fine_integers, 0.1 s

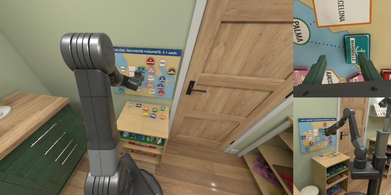R 505 -505 365, 64 -74 -18, 11 -14 98, 56. Base. Head -40 40. Camera -104 -56 742, 59 -49 -64, -64 -77 0
50540,-50471,36498,16716,6173,5232,5584,0,0,0,-6987,6942

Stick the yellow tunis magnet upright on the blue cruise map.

48902,-49750,32204,18117,6972,5016,5584,-14,-6,0,-6978,6941
